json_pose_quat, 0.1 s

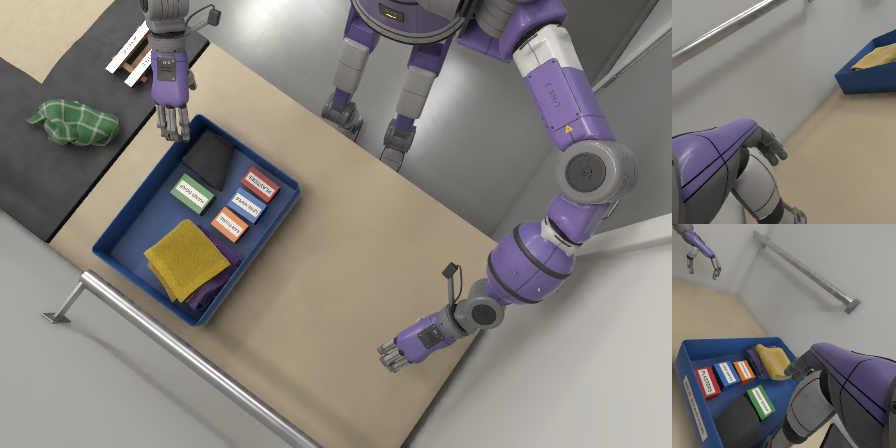R 376 -292 216, 17 4 -98, 93 32 17, 96, tips 15 -11 124, 21 104 125, 4 105 126, -13 105 121. L 620 270 127, 22 -14 -97, -81 52 -26, 66, tips 15 -6 124, 21 -87 125, 4 -87 125, -13 -87 122. Base. Camera 615 128 1302, -14 -6 -99, -40 92 0
{"right": {"position": [0.376, -0.292, 0.216], "rotation": [0.056, 0.581, 0.809, 0.067], "gripper": 0.096, "thumb": [0.015, -0.011, 0.124], "index": [0.021, 0.104, 0.125], "middle": [0.004, 0.105, 0.126], "ring": [-0.013, 0.105, 0.121]}, "left": {"position": [0.620, 0.270, 0.127], "rotation": [0.062, -0.476, 0.870, -0.114], "gripper": 0.066, "thumb": [0.015, -0.006, 0.124], "index": [0.021, -0.087, 0.125], "middle": [0.004, -0.087, 0.125], "ring": [-0.013, -0.087, 0.122]}, "base": [0.000, 0.000, 0.000]}

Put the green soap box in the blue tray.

{"right": {"position": [0.367, -0.294, 0.218], "rotation": [0.059, 0.612, 0.785, 0.074]}, "left": {"position": [0.620, 0.269, 0.126], "gripper": 0.067, "index": [0.021, -0.088, 0.125], "ring": [-0.013, -0.088, 0.122]}}
